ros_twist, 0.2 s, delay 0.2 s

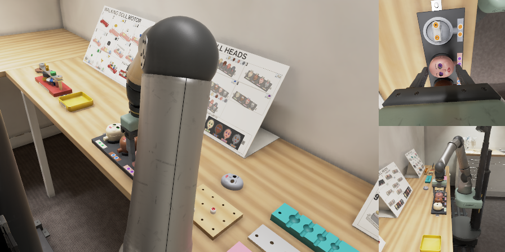R 301 374 53, 0 0 -100, -100 0 0, 70. Base. Camera -97 -204 558, 60 61 -52, 73 -68 5

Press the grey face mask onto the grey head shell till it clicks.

twist: {linear: {x: 0.012, y: -0.018, z: 0.095}, angular: {x: 0.00, y: 0.00, z: 0.04}}
gripper: {position: 0.070}
cmd_vel: {linear: {x: 0.000, y: 0.000}, angular: {z: 0.00}}
